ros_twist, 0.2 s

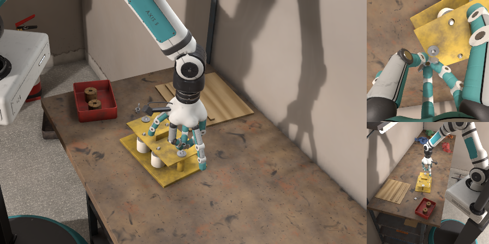R 568 3 118, 0 0 -100, 61 79 0, 10, tips 0 -12 146, 89 -29 145, 8 10 146, -8 11 146, -90 -29 145. Base. Camera 583 -946 948, -2 78 -62, 100 7 7

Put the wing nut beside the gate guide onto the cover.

twist: {linear: {x: -0.003, y: 0.052, z: -0.006}, angular: {x: -0.01, y: 0.00, z: 0.48}}
gripper: {position: 0.000}
thumb: {thumb_x: 0.000, thumb_y: 0.000, thumb_z: 0.000}
index: {index_x: 0.000, index_y: 0.000, index_z: 0.000}
middle: {middle_x: 0.000, middle_y: 0.000, middle_z: 0.000}
ring: {ring_x: 0.000, ring_y: 0.000, ring_z: 0.000}
little: {little_x: 0.000, little_y: 0.000, little_z: 0.000}
cmd_vel: {linear: {x: 0.000, y: 0.000}, angular: {z: 0.00}}
